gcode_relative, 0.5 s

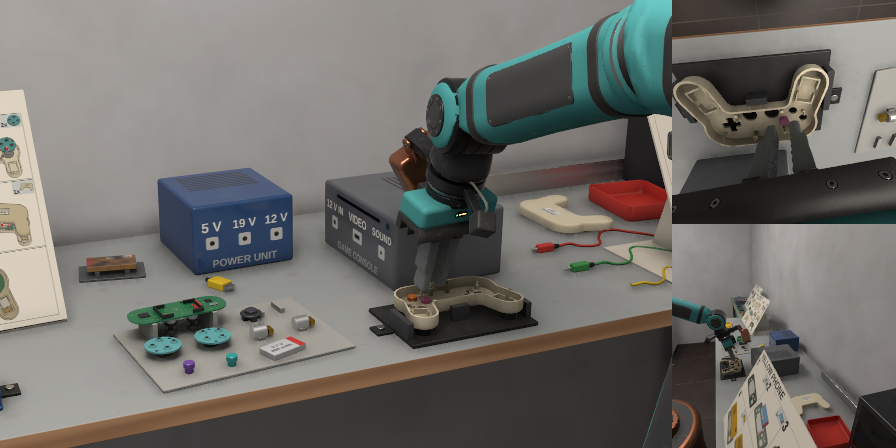R 507 -16 58, 27 5 -96, -17 99 0, 15. Camera -591 572 542, 87 -37 -32, -39 -92 1

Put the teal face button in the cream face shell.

G91 G1 X-3.3 Y20.6 Z14.1 A-0.3 B1.4 C4.9 S20.0
